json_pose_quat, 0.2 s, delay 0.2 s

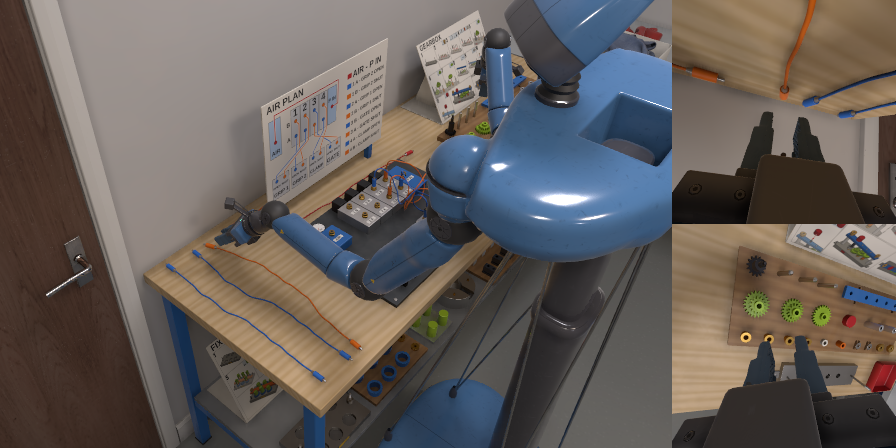R 489 -681 238, 20 -32 -93, 38 -85 37, 24. L 752 244 65, 74 21 -64, -27 96 0, 24. Base. Camera -317 1061 1279, 47 -58 -66, -77 -64 2
{"right": {"position": [0.489, -0.681, 0.238], "rotation": [0.180, 0.959, 0.212, 0.063], "gripper": 0.024}, "left": {"position": [0.752, 0.244, 0.065], "rotation": [0.419, -0.126, 0.898, 0.057], "gripper": 0.024}, "base": [0.000, 0.000, 0.000]}

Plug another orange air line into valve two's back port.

{"left": {"position": [0.793, 0.253, 0.036], "rotation": [0.417, -0.152, 0.893, 0.070]}}
